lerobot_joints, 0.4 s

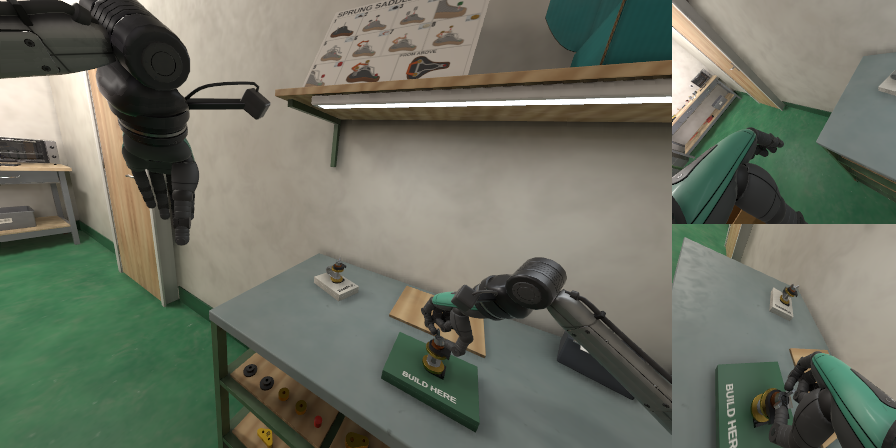R joints -28 54 65 135 68 -89 21, 363 -447 951, -1 0 -100, 98 -21 -1, 11, tips 17 28 106, 17 66 107, 7 43 74, -10 40 66, -21 39 59. L joints 125 13 -76 76 74 -97 61, 563 -28 1164, 0 0 -100, -100 0 0, 96, tips 15 12 123, 21 -106 124, 4 -106 125, -13 -107 122, -28 -104 102. Torso joints 187. Base. Camera 173 -48 1279, 81 -52 -27, -51 -85 10
{"right_j1.pos": -27.9, "right_j2.pos": 53.8, "right_j3.pos": 65.2, "right_j4.pos": 134.8, "right_j5.pos": 67.6, "right_j6.pos": -88.6, "right_j7.pos": 21.0, "right_grip.pos": 12, "right_thumb_x.pos": 16.9, "right_thumb_y.pos": 28.2, "right_thumb_z.pos": 106.3, "right_index_x.pos": 17.4, "right_index_y.pos": 65.7, "right_index_z.pos": 107.4, "right_middle_x.pos": 6.5, "right_middle_y.pos": 43.4, "right_middle_z.pos": 74.2, "right_ring_x.pos": -10.1, "right_ring_y.pos": 40.0, "right_ring_z.pos": 65.9, "right_little_x.pos": -21.1, "right_little_y.pos": 39.3, "right_little_z.pos": 59.3, "left_j1.pos": 124.7, "left_j2.pos": 12.7, "left_j3.pos": -75.8, "left_j4.pos": 75.9, "left_j5.pos": 74.3, "left_j6.pos": -97.3, "left_j7.pos": 60.5, "left_grip.pos": 100, "left_thumb_x.pos": 15.1, "left_thumb_y.pos": 12.0, "left_thumb_z.pos": 123.1, "left_index_x.pos": 21.1, "left_index_y.pos": -105.7, "left_index_z.pos": 124.2, "left_middle_x.pos": 4.0, "left_middle_y.pos": -106.2, "left_middle_z.pos": 125.3, "left_ring_x.pos": -12.5, "left_ring_y.pos": -106.9, "left_ring_z.pos": 121.6, "left_little_x.pos": -28.1, "left_little_y.pos": -104.4, "left_little_z.pos": 102.2, "t1.pos": 186.6, "forward.pos": 0.0, "left.pos": 0.0, "turn_left.pos": 0.0}

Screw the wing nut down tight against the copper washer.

{"right_j1.pos": -29.1, "right_j2.pos": 67.8, "right_j3.pos": 57.6, "right_j4.pos": 139.3, "right_j5.pos": 50.7, "right_j6.pos": -107.8, "right_j7.pos": 75.4, "right_grip.pos": 11, "right_thumb_x.pos": 19.0, "right_thumb_y.pos": 28.0, "right_thumb_z.pos": 106.8, "right_index_x.pos": 17.3, "right_index_y.pos": 65.1, "right_index_z.pos": 107.2, "right_middle_x.pos": 6.5, "right_middle_y.pos": 43.6, "right_middle_z.pos": 73.7, "right_ring_x.pos": -10.1, "right_ring_y.pos": 40.0, "right_ring_z.pos": 65.9, "right_little_x.pos": -21.5, "right_little_y.pos": 39.2, "right_little_z.pos": 58.8, "left_j1.pos": 124.8, "left_j2.pos": 12.7, "left_j3.pos": -75.8, "left_j4.pos": 75.9, "left_j5.pos": 74.3, "left_j6.pos": -97.3, "left_j7.pos": 60.5, "left_grip.pos": 100, "left_thumb_x.pos": 15.1, "left_thumb_y.pos": 12.0, "left_thumb_z.pos": 123.1, "left_index_x.pos": 21.1, "left_index_y.pos": -105.7, "left_index_z.pos": 124.2, "left_middle_x.pos": 4.0, "left_middle_y.pos": -106.2, "left_middle_z.pos": 125.3, "left_ring_x.pos": -12.5, "left_ring_y.pos": -106.9, "left_ring_z.pos": 121.6, "left_little_x.pos": -28.1, "left_little_y.pos": -104.4, "left_little_z.pos": 102.2, "t1.pos": 186.4, "forward.pos": 0.0, "left.pos": -0.1, "turn_left.pos": 0.0}
